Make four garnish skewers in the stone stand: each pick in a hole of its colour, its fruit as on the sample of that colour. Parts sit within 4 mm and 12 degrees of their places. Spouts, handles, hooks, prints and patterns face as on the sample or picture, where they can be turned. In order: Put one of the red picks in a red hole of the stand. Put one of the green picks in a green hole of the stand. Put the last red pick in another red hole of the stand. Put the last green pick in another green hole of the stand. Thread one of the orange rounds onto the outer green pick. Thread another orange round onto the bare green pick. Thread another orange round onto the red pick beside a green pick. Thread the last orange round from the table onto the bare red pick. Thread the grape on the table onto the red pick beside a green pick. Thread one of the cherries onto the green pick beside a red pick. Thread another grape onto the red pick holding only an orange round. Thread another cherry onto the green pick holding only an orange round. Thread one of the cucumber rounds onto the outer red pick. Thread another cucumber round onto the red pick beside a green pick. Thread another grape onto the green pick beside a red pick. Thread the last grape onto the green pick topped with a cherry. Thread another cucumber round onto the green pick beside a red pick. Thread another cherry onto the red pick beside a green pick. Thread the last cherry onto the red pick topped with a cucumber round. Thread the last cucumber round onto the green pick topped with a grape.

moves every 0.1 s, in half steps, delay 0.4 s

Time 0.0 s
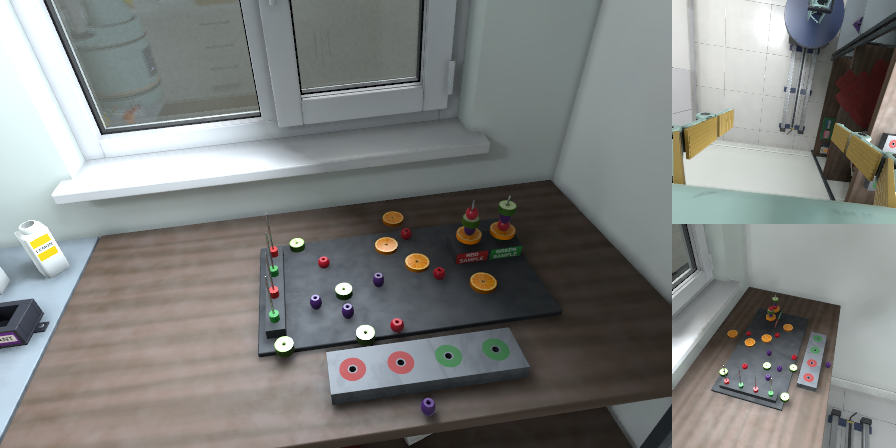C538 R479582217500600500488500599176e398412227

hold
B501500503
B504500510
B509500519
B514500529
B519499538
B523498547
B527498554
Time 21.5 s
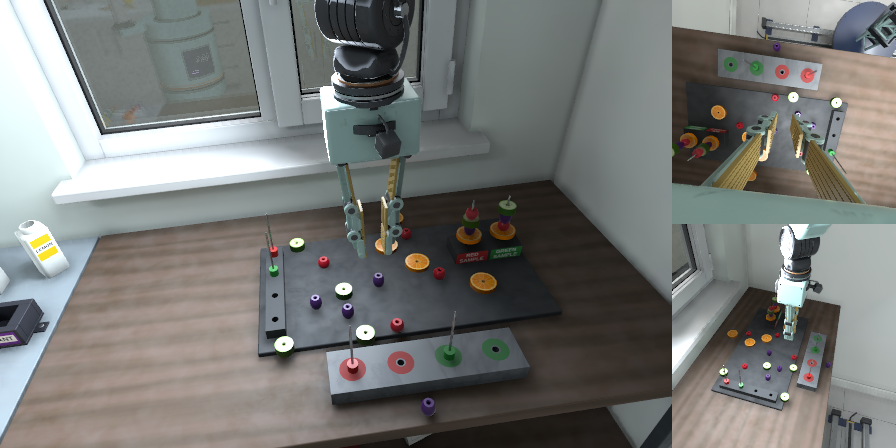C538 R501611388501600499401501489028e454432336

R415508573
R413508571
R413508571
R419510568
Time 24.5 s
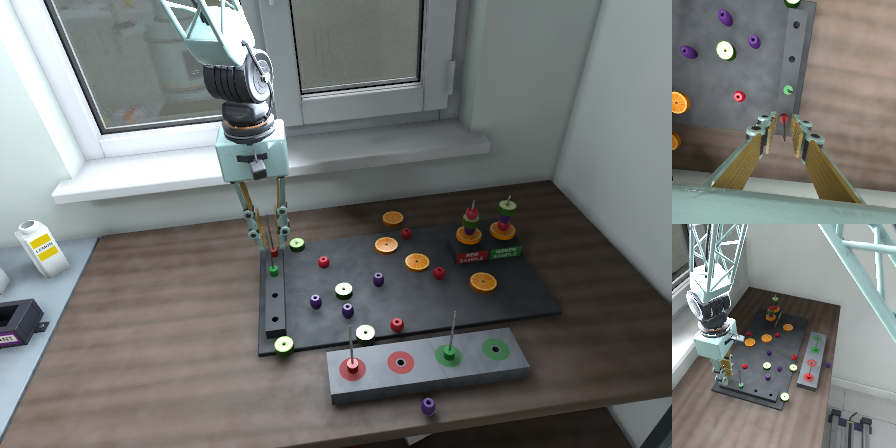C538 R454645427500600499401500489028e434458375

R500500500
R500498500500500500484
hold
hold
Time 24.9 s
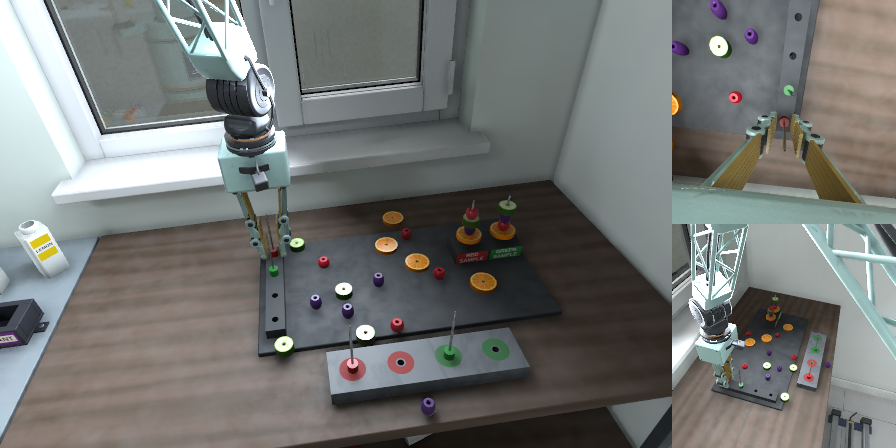C538 R454648427500600500401500489028e434459376

hold
hold
hold
hold
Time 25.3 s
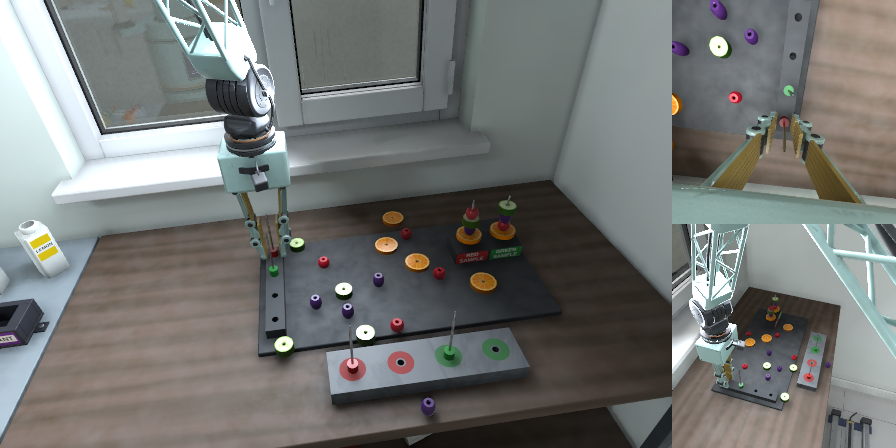C538 R454648427500600500401500489019e434459375

hold
R500486500
R500466500
R500434500
R500410500
R500394500
R503394495
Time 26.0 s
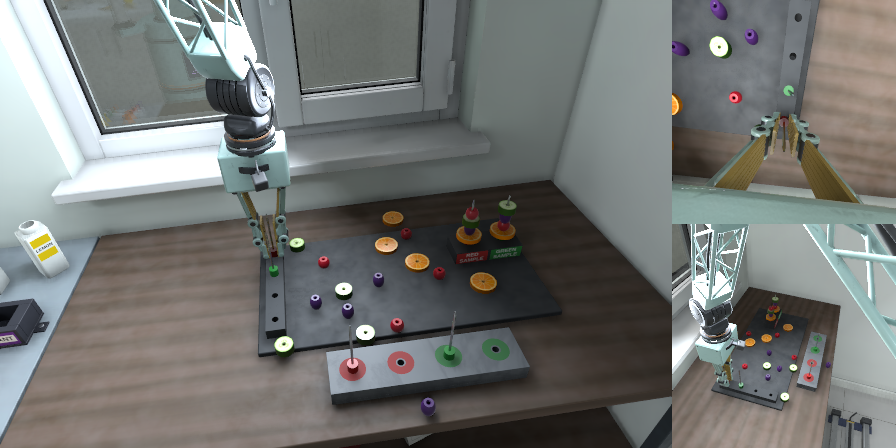C538 R454647427500600500401500489017e434458375

R523414475
R546442451
R561484433
R568516422
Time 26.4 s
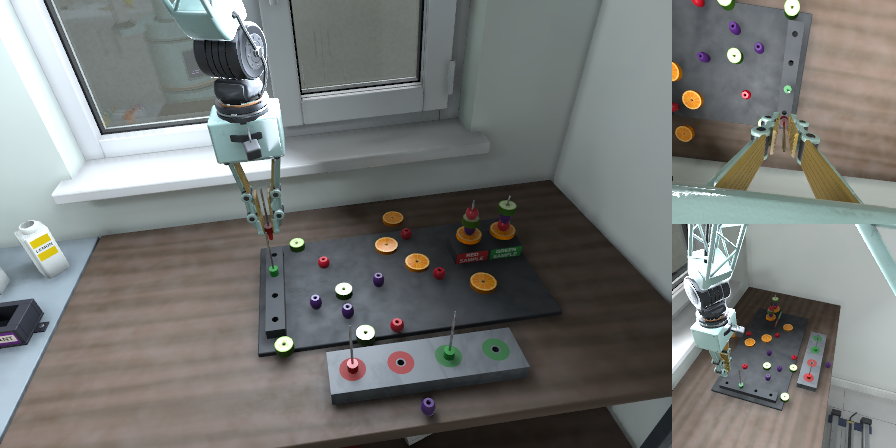C538 R454629427500600501401501488017e430445366

R571532419
R571530417
R569530419
R569532419
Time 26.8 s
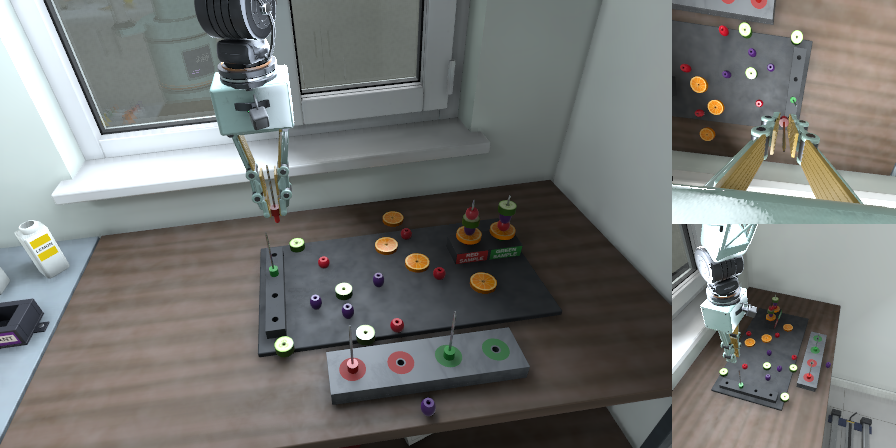C538 R464616416499600501401500488017e437436352

R569532417
R571530419
R571530419
R571530419
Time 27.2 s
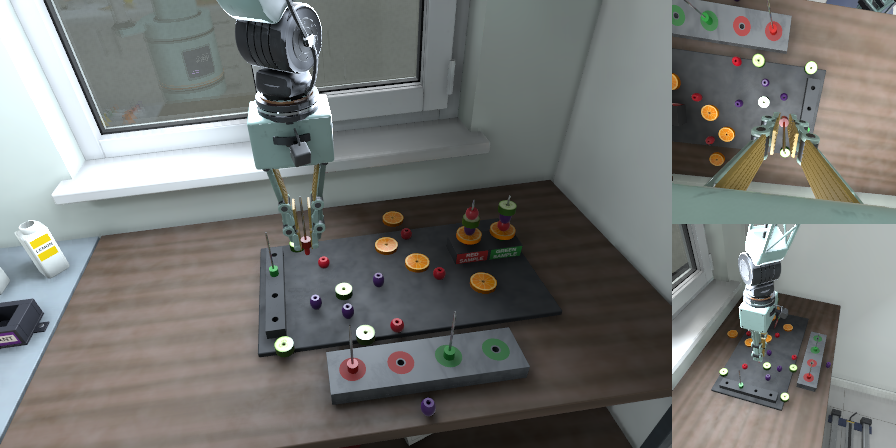C538 R480623398499600501401499488017e450437346

R569532417
R569532419
R566532424
R561530431
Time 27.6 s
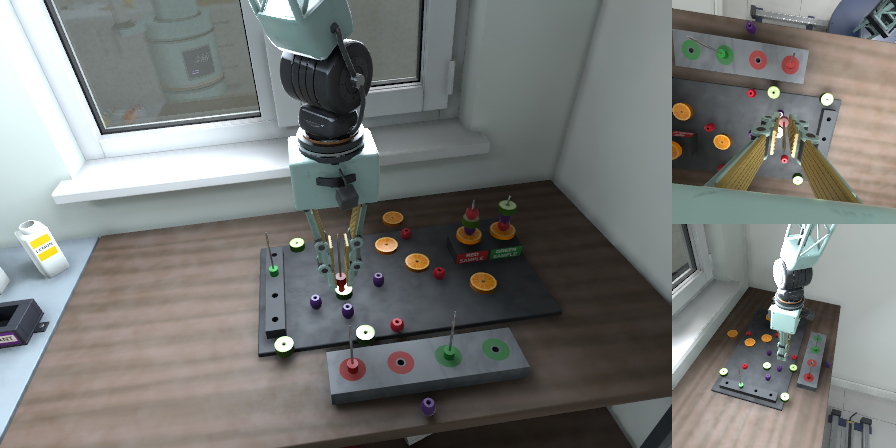C538 R495630380499600501401499488017e464440339

R544528451
R524526472
R509516491
R502504500
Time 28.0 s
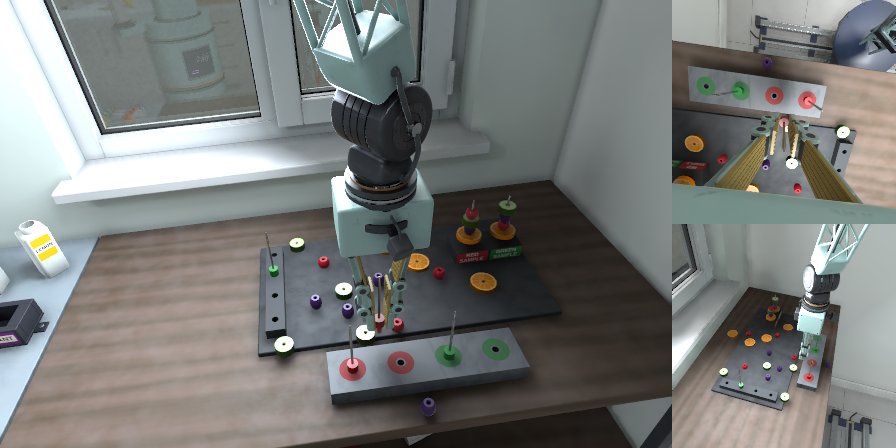C538 R508636365499600501401499489017e474443332

hold
hold
R500510500
R500518500
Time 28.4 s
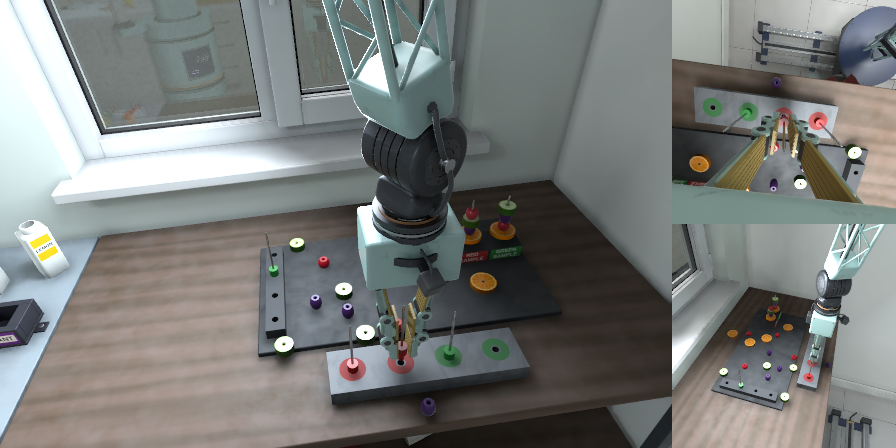C538 R515641357499600501401499489017e481447330

R500528502
R500530500
R500526500
R500518500
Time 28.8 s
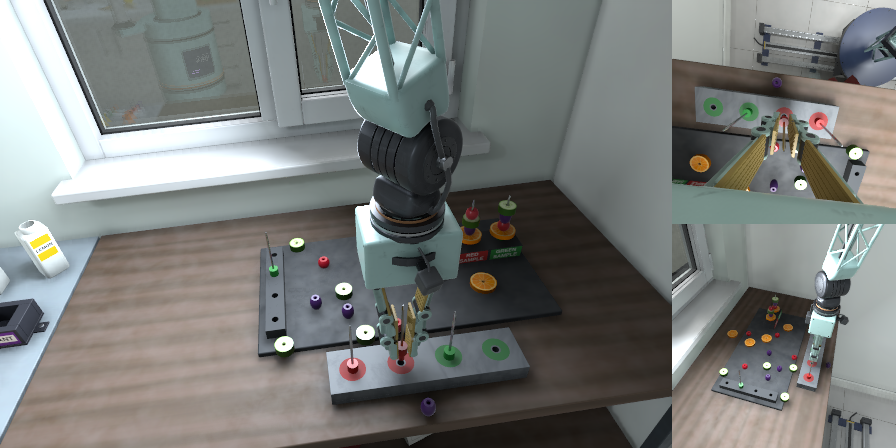C538 R514642358500600500401500488017e481447330

R500510500
hold
hold
R500500500500500500511
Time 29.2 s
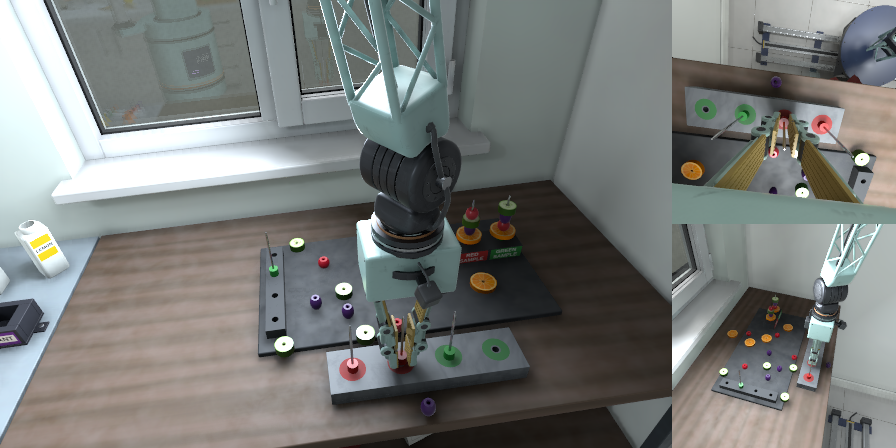C538 R514648358500600500401500489017e484452333

hold
hold
hold
hold
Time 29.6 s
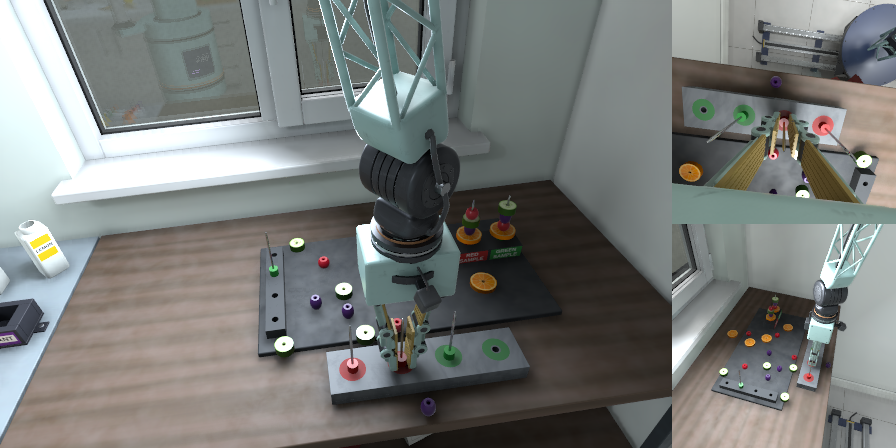C538 R514649358500600500401500489017e485453333

hold
R500490500
R500468500
R500438500
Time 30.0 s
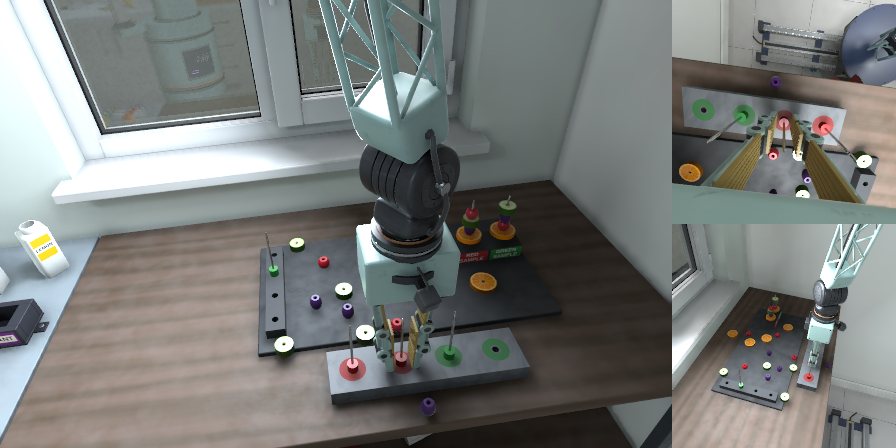C538 R514649358500600500401500488028e485453333

R500412500
R500394500
R500390500
R489396510
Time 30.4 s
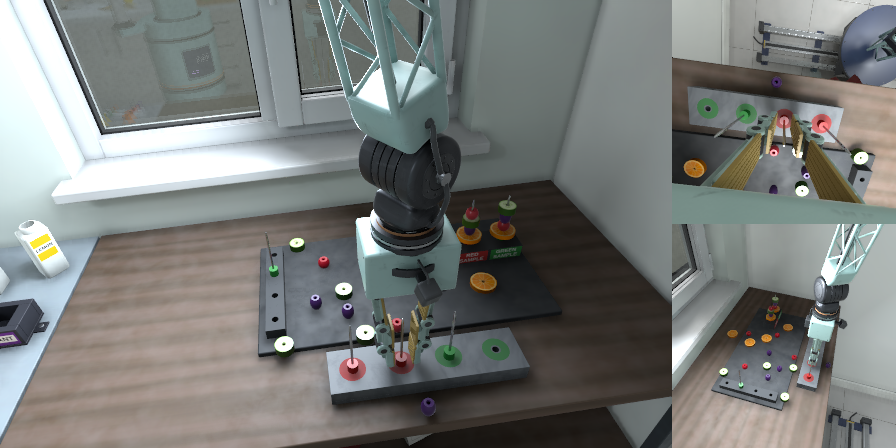C538 R514644358500600500401500488028e483450332

R473408526
R452436545
R432472562
R422500576
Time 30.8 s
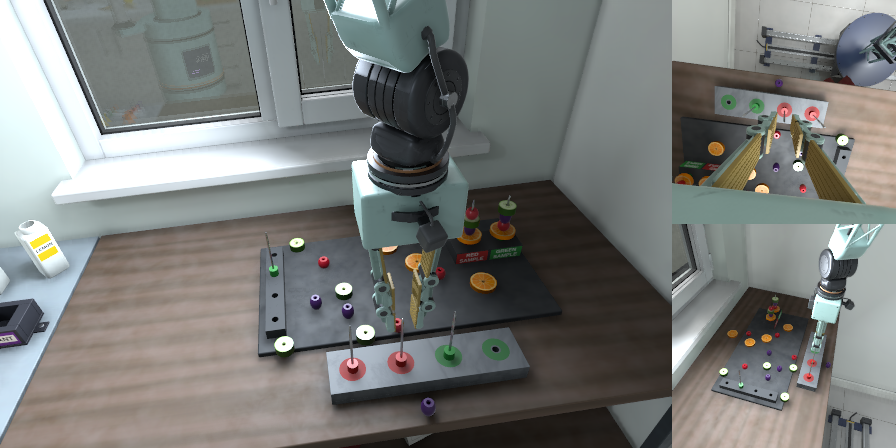C538 R514621358501600501401501489028e472435323

R418510578
R418510576
R418510576
R418510576
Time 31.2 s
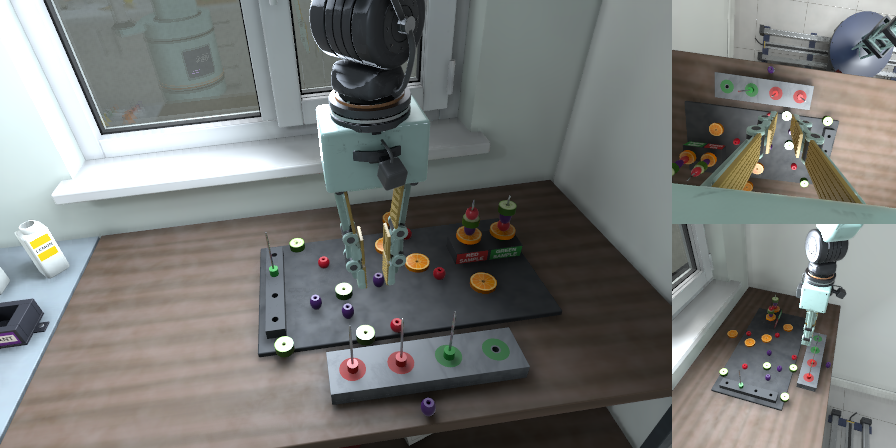C538 R500610371501600500401501489028e456426325

R416510577
R418510576
R418510576
R420512574
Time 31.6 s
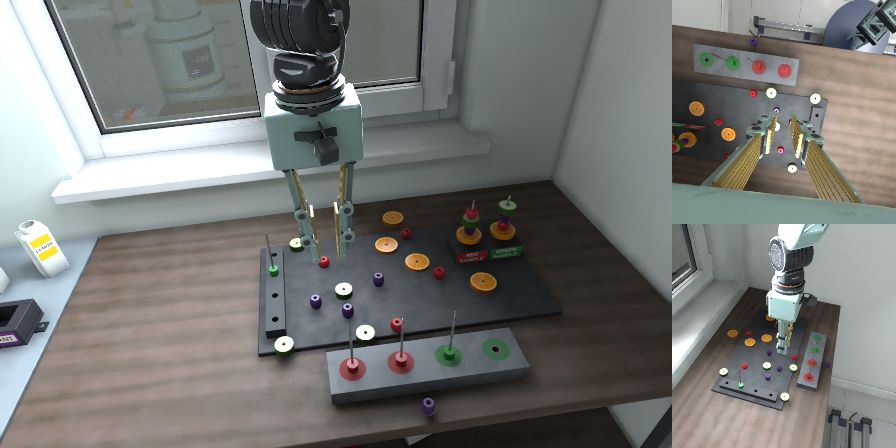C538 R483612387501600499401501489028e445428337

R421516572
R437520557
R463524536
R484520514
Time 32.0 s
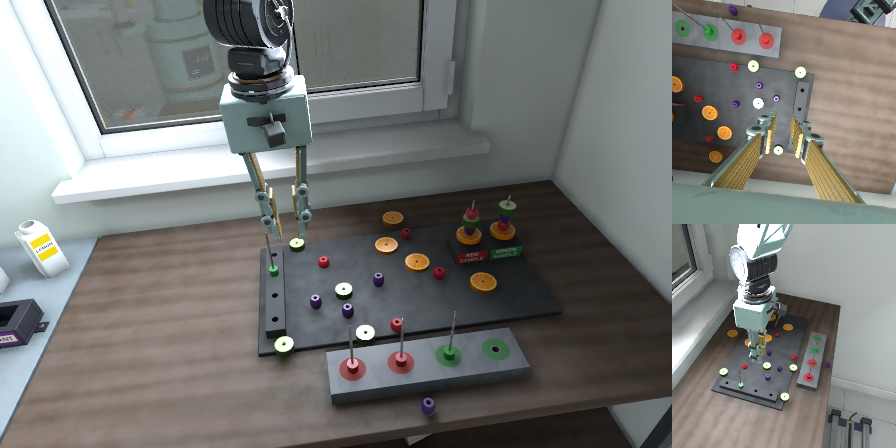C538 R465614404501600499401501489028e435430347

R495512507
hold
hold
hold
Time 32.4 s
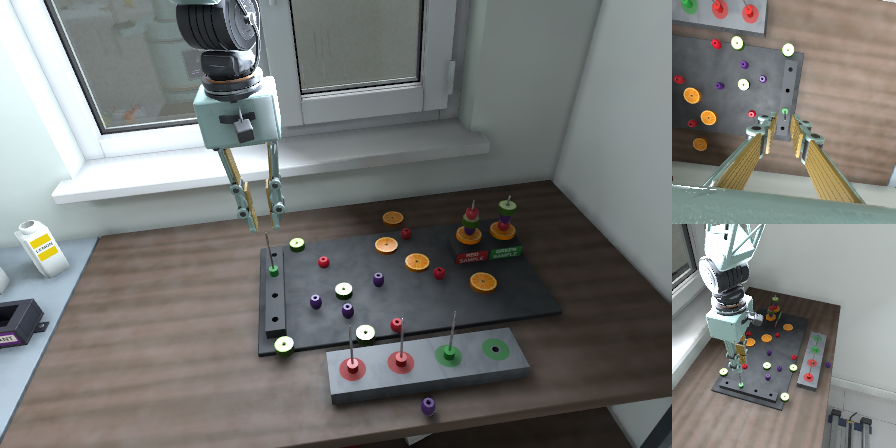C538 R456618412501600499401501488028e430434354

R500516498
R500534500
R500560500
R500578500
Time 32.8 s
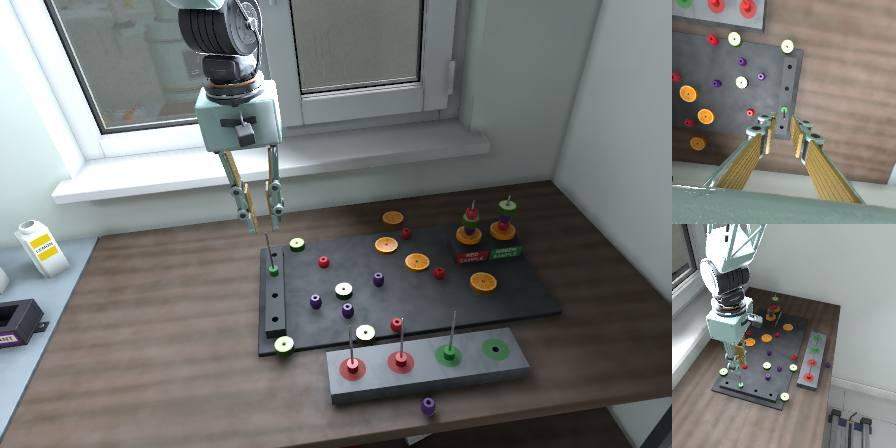C538 R456619412500600500401500489028e430435354

R500588500
R500584500
R500566498
R500546500
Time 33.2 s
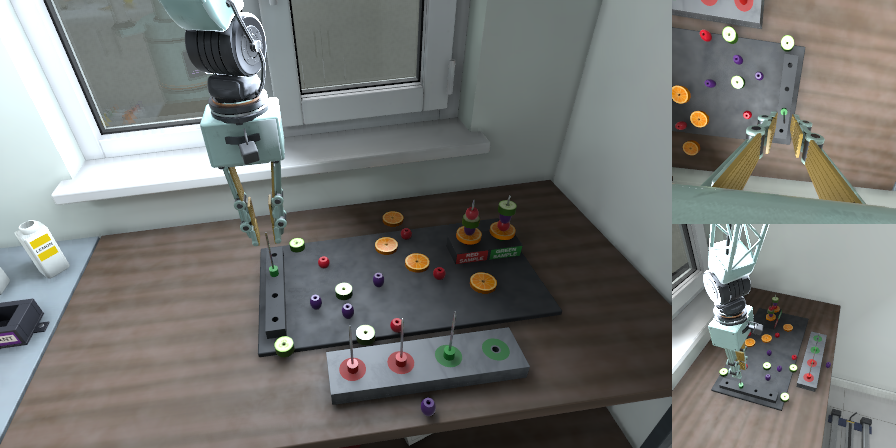C538 R456628412500600500401500489028e432439358

R498528500
R498518500
hold
hold
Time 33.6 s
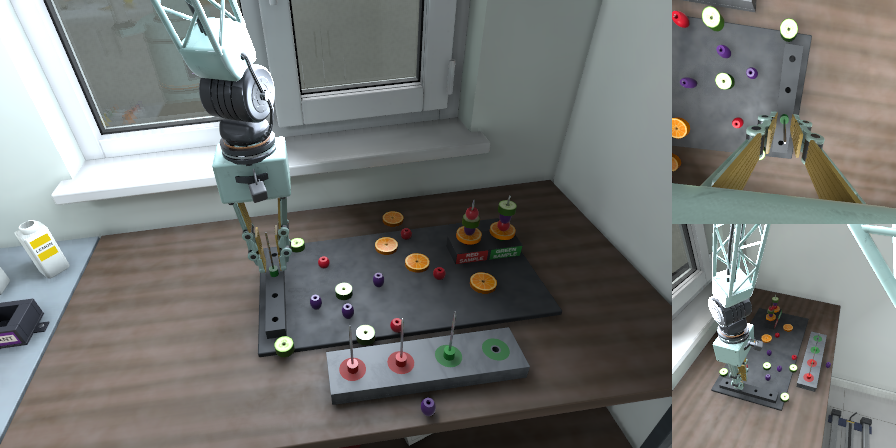C538 R456645412500600499401500488028e437453369

hold
R500500500500500500485
hold
hold
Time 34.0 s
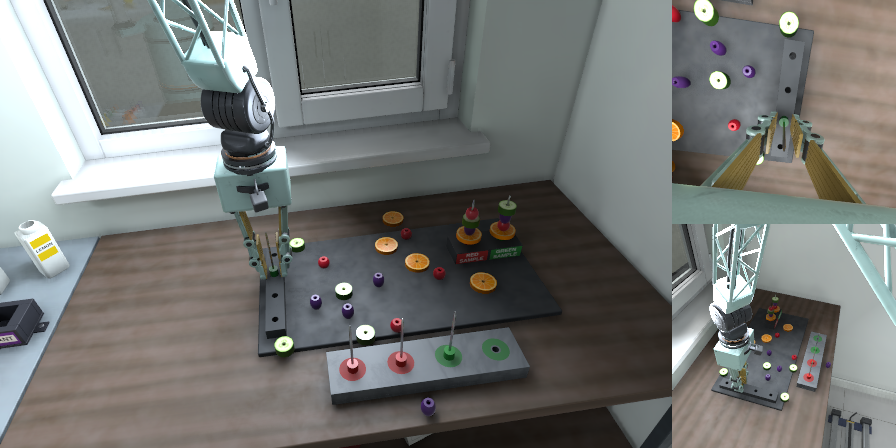C538 R456648412500600500401500488028e438454370

hold
hold
hold
R500500500500500500495
hold
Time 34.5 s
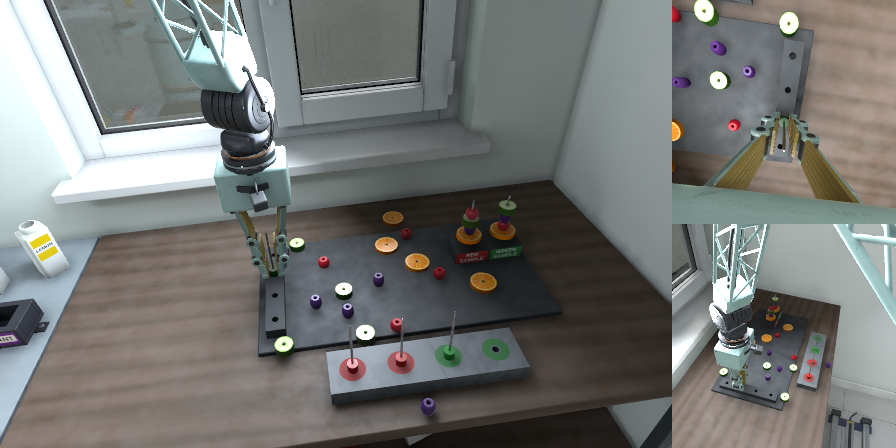C538 R456648412500600500401500488017e437454370

hold
R500486500
R502468500
R502438498
R507420495
R536428481
R570454466
R591480457
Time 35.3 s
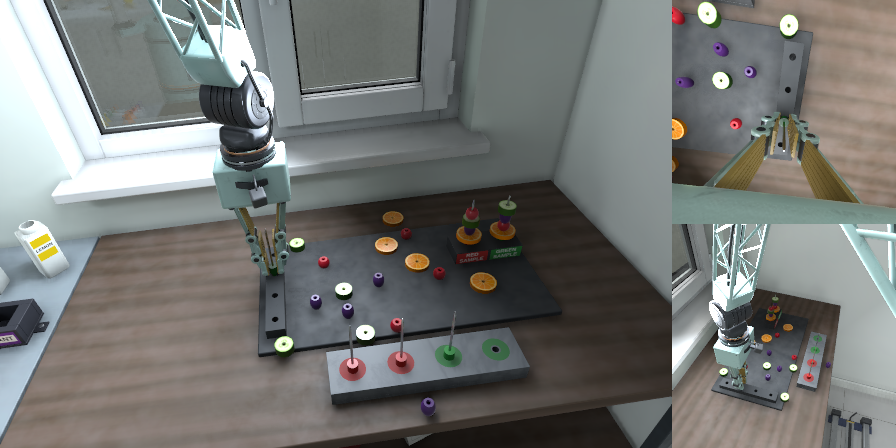C538 R456643412500600500401500488017e436449366

R596492454
R596500452
R596502450
R596500450
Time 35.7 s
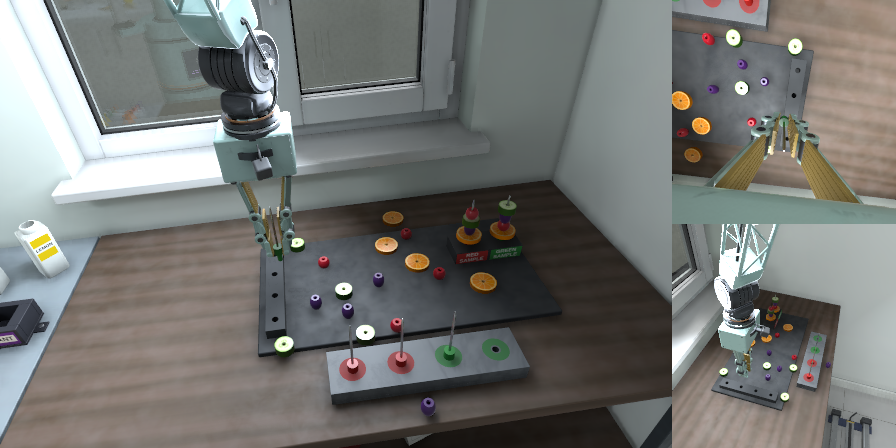C538 R463630408500600501401500488017e438441358

R596500452
R598500452
R596500450
R596500450
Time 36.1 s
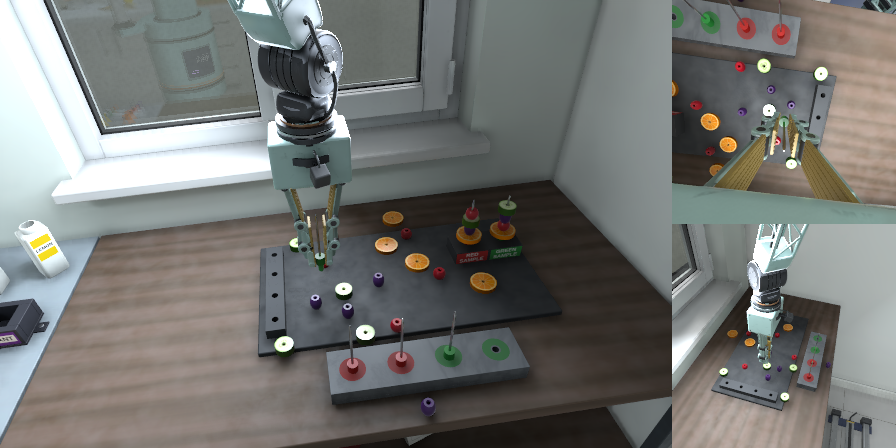C538 R484629398498600501401498488017e453442350

R596500452
R596502452
R596500452
R596500450
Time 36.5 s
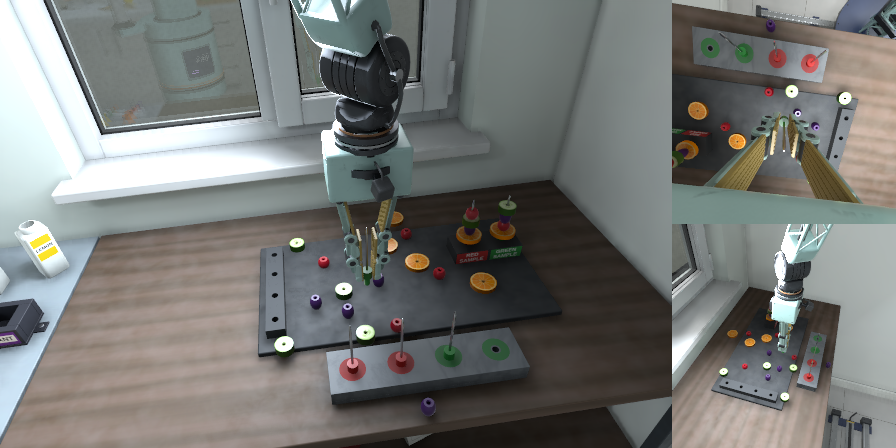C538 R508629386498600501401498488017e469444339

R596500450
R596504452
R593512454
R574536463
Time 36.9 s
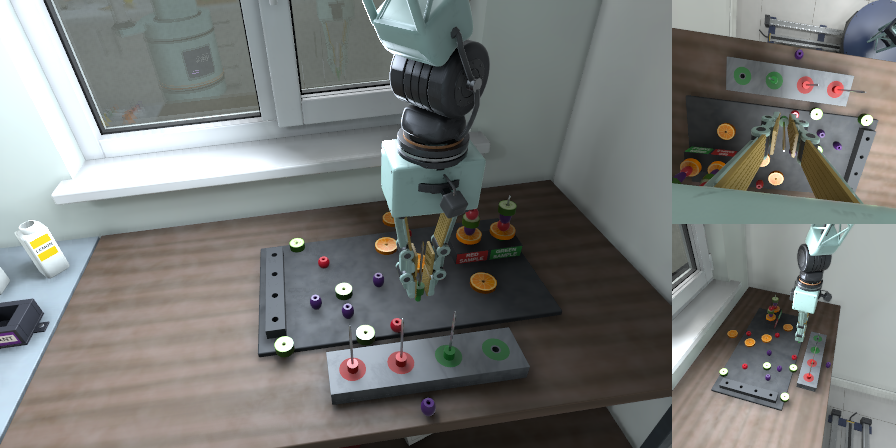C538 R526629377498600501401498488017e478446333

R553558474
R529558488
R508540497
R498518500
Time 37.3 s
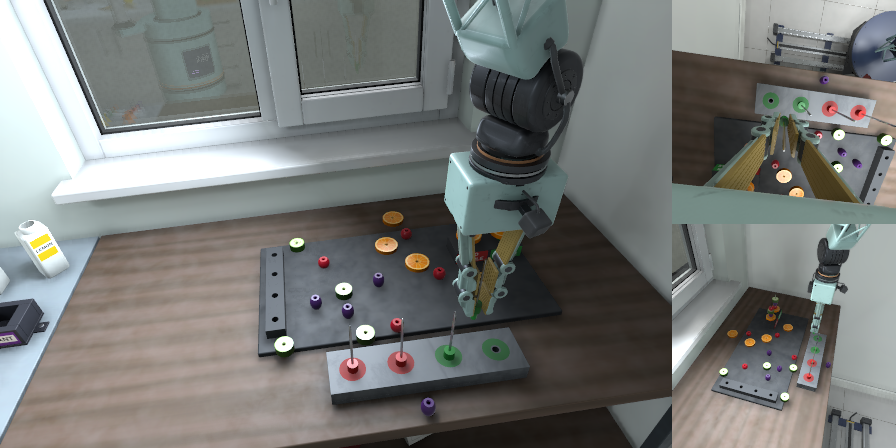C538 R549630365498600500401498488017e493454324

hold
hold
hold
R500512500
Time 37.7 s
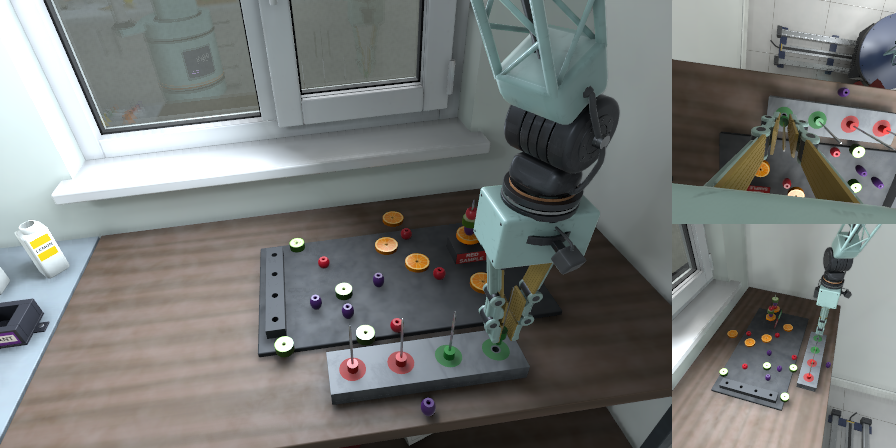C538 R554640362499600500401499489017e497460325

R500520500
R500528502
R500528502
R500526500
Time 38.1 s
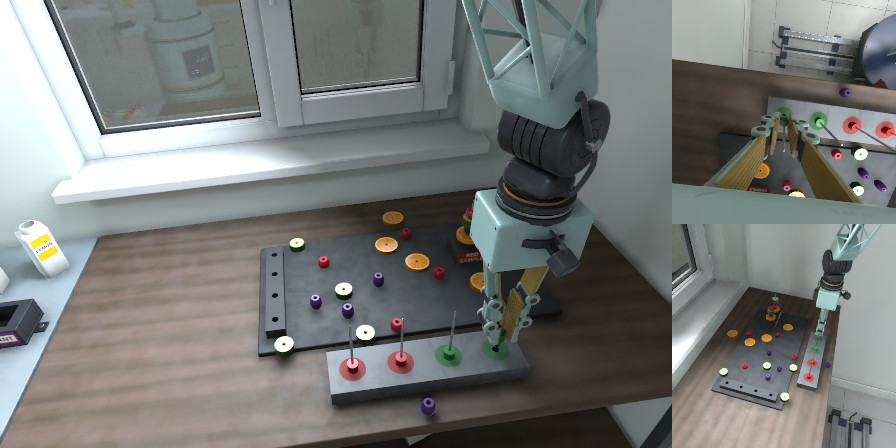C538 R554641362500600500401500488017e498460325

R500520500
R500510500
hold
R500502500
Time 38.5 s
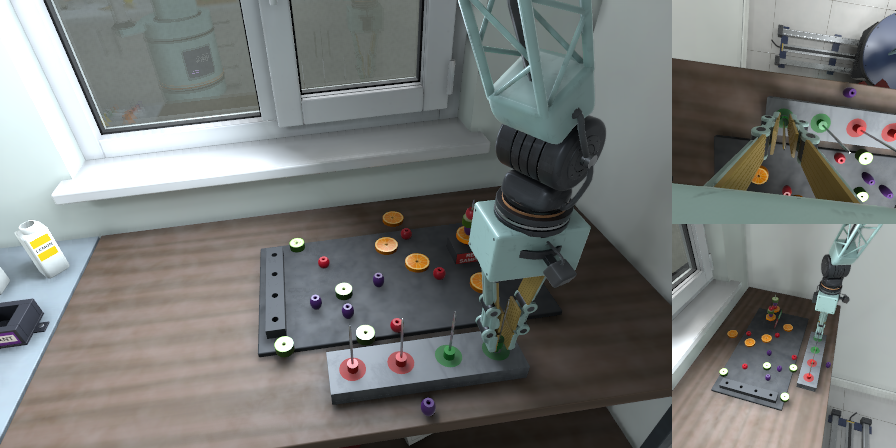C538 R554646363500600500401500488017e499464326

hold
R500502500500500500511
hold
hold
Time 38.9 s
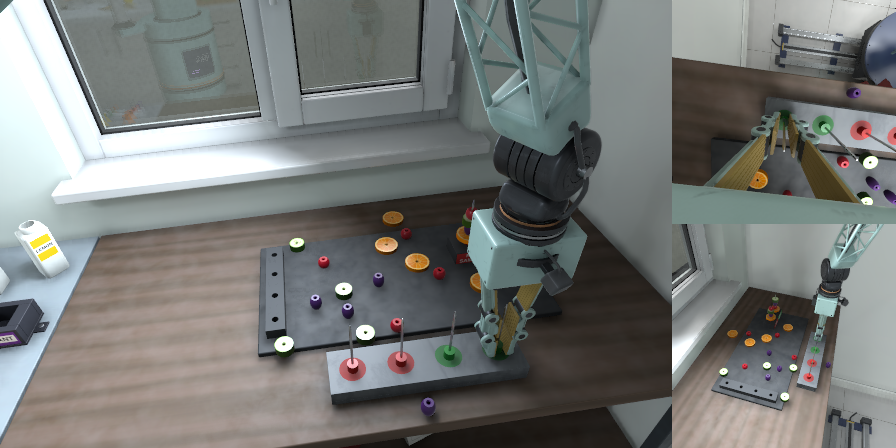C538 R554649363500600500401500488017e500465327

hold
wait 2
R500496500
R500482500
R500462500
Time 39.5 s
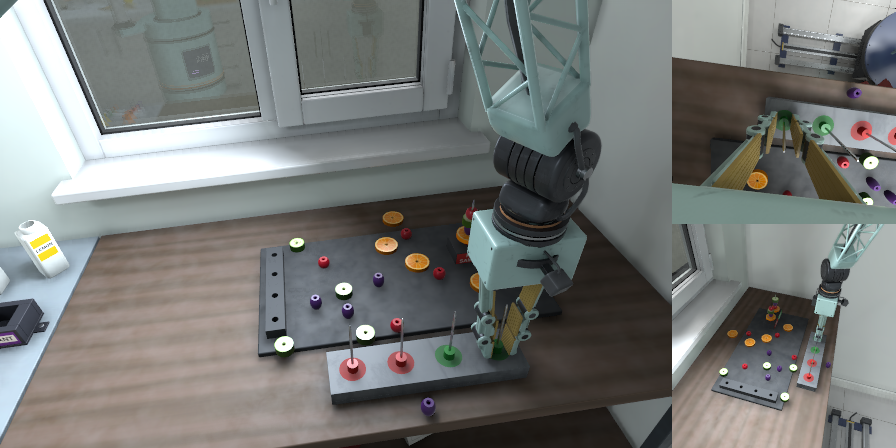C538 R554649362500600500401500488028e500466327

R500434500
R500414502
R501410510
R503428524498500502534
R508478553498500502500
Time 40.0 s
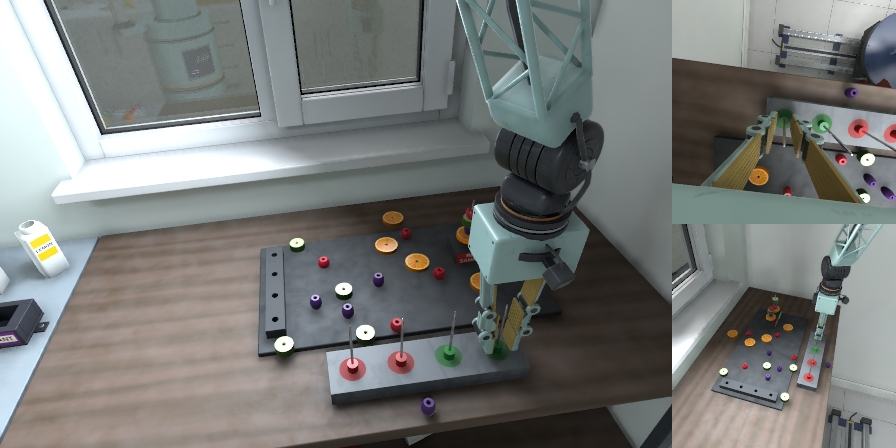C538 R554643363500600500401500488028e497460325

R512524581
R513550593
R513548593
R513544591
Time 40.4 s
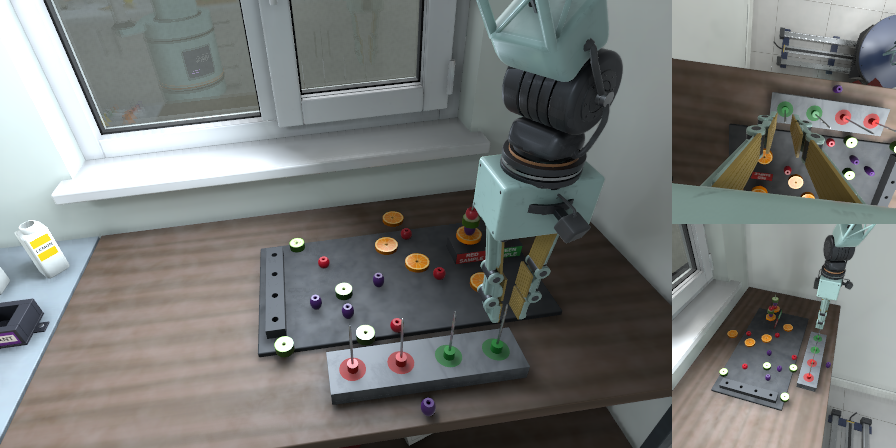C538 R555626366500600500401500489029e491453324

R513546591
R512546585
R510544573
R507540548
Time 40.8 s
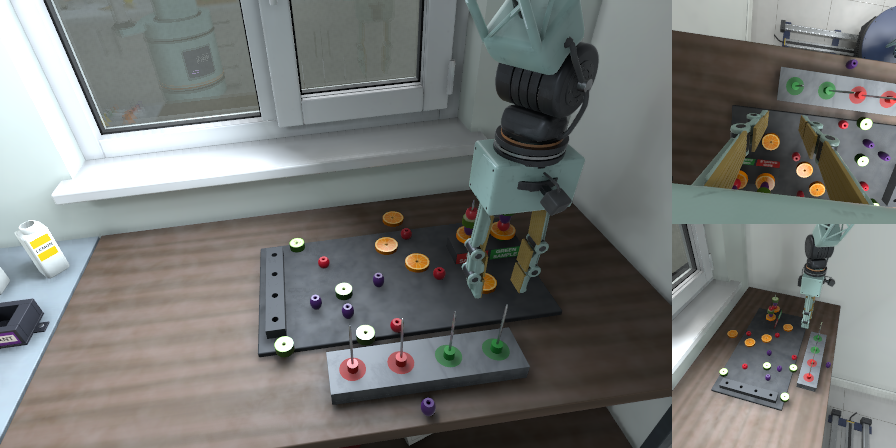C538 R558635386499600499401499489062e494467338

R503532520
R501518506
hold
hold
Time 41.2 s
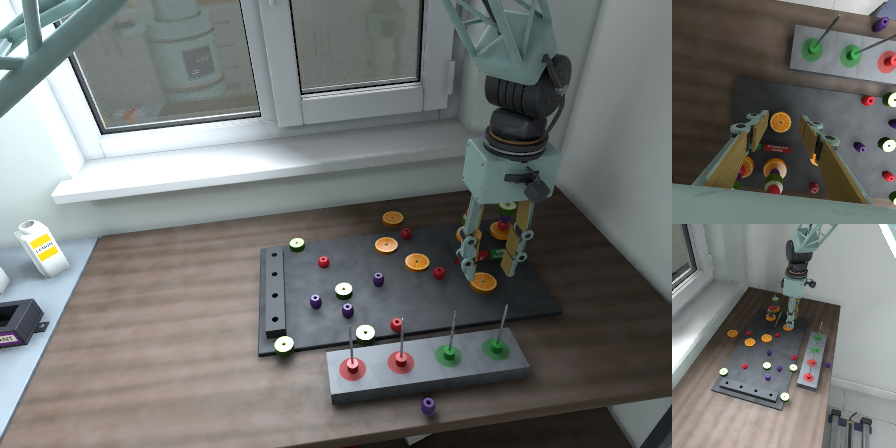C538 R560643401499600498401498489062e495478346

hold
R500518500
R500532500
R500534500
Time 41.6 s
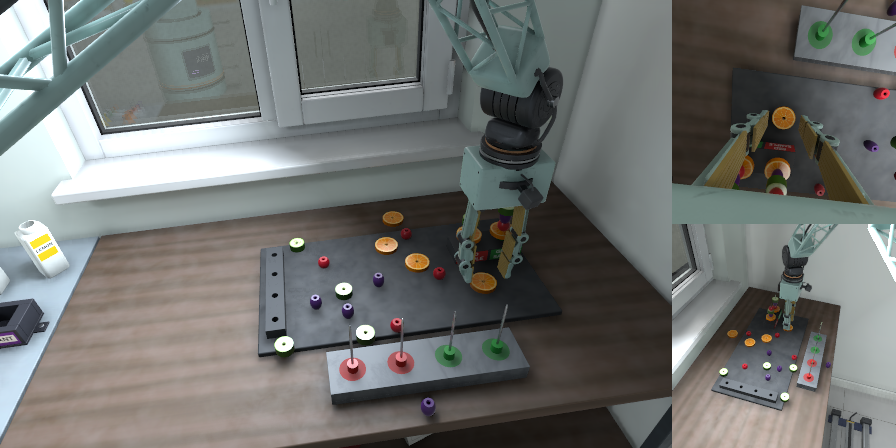C538 R560647404499600499401499489062e496482348

R500520500
R500508500
hold
hold
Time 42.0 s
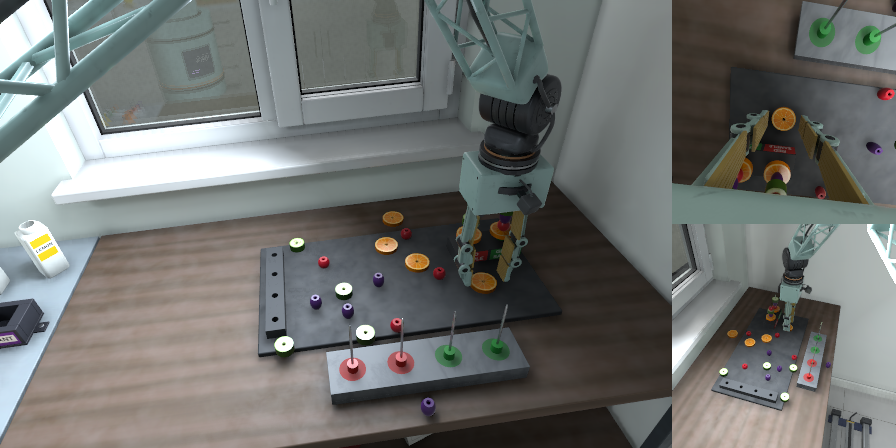C538 R560652404499600500401499489062e497485349

R500498500500500500478
hold
hold
hold
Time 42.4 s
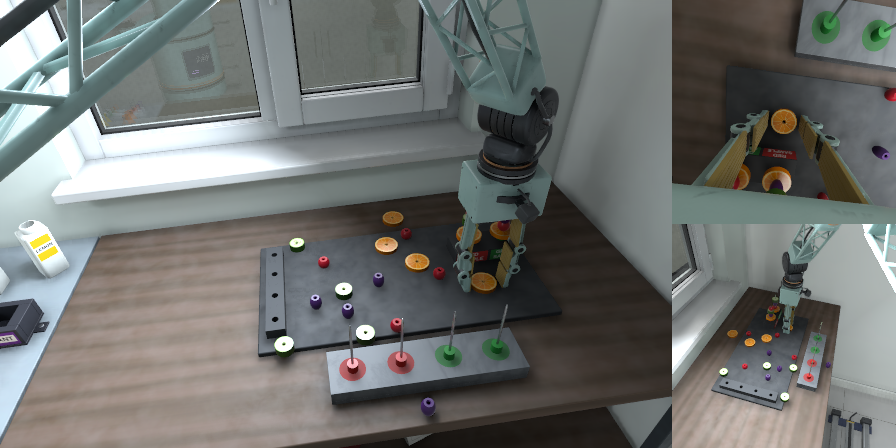C538 R560654404500600500401500489062e497486349

hold
hold
hold
hold
R500488500
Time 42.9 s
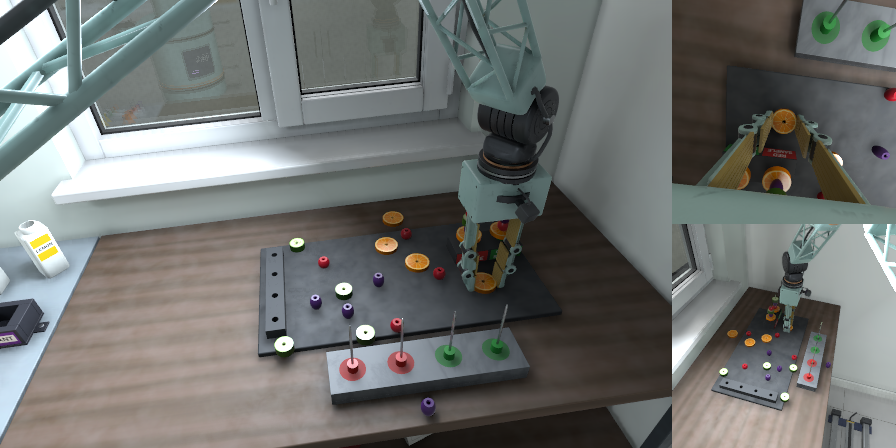C538 R560654404500600500401500489045e497485349

R500470498
R499440490
R497418480
R494414458
R491420439
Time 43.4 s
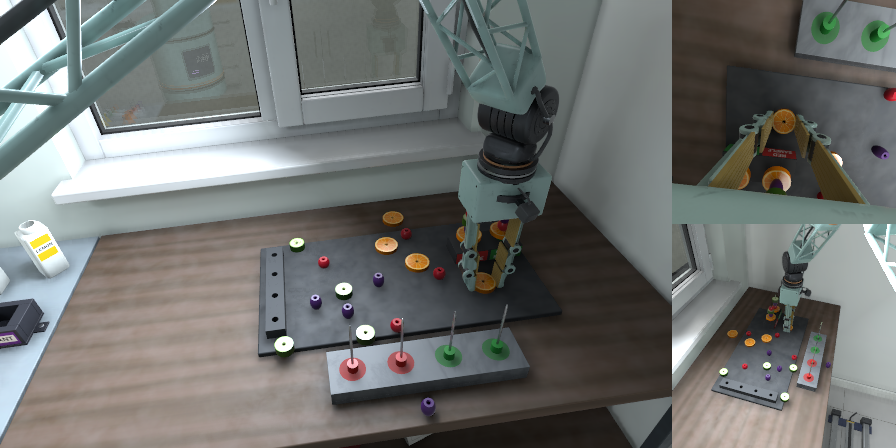C538 R560652404500600500401500489043e496483348

R489430423
R490438415
R487448409
R486454405
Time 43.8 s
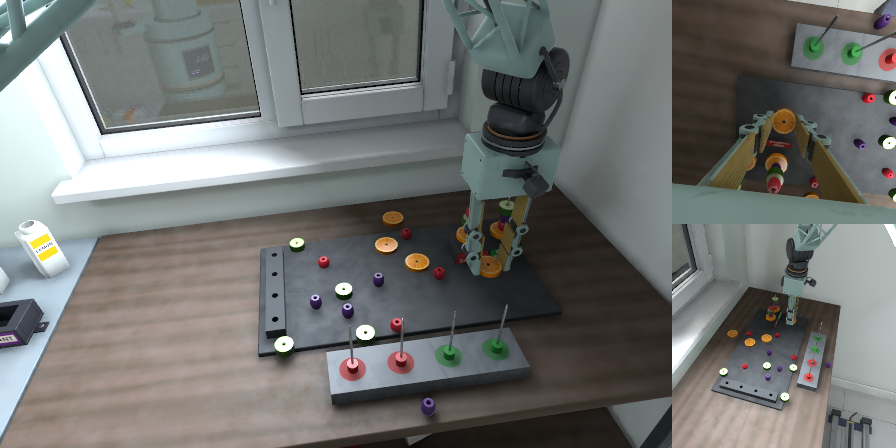C538 R559635397501600501401501488043e492467340

R487460407
R490470413
R494492440
R495512468
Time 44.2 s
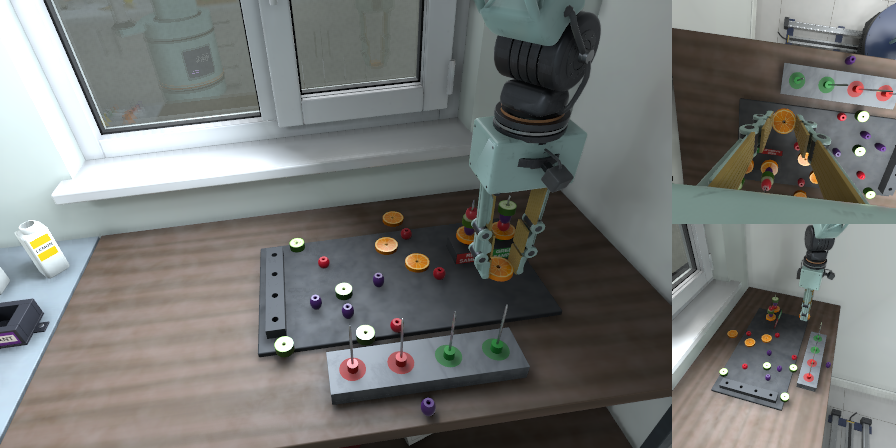C538 R556622379501600502401501488043e489451327

R499514490
hold
hold
R500502500
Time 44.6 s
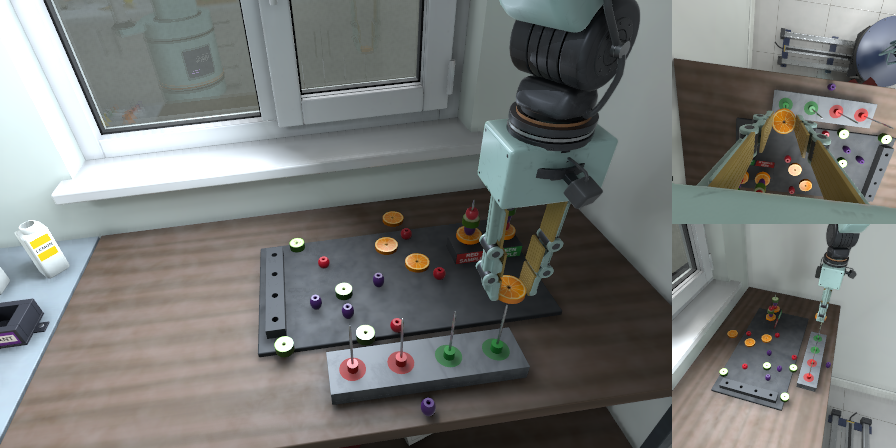C538 R554617364500600502401501489043e488445319

hold
hold
R500508500
R500516500
